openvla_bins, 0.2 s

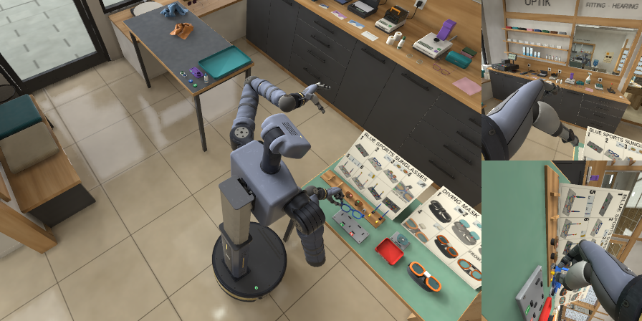R 540 229 1602, 67 70 24, 58 -70 43, 1, tips 15 36 124, 16 59 125, 7 45 63, -10 42 56, -22 41 51. L 387 -280 1356, 81 31 49, -24 95 -20, 96, tips 15 12 123, 21 -106 124, 4 -106 125, -13 -107 122, -28 -104 102. Base. Camera 2372, 1 -55 -83

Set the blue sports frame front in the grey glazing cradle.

137 145 118 125 142 151 0 128 128 128 128 128 128 128 128 128 128 128 128 128 128 128 128 128 128 128 128 128 255 128 128 128 128 128 128 128 128 128 128 128 128 128 128 128 128 128 128
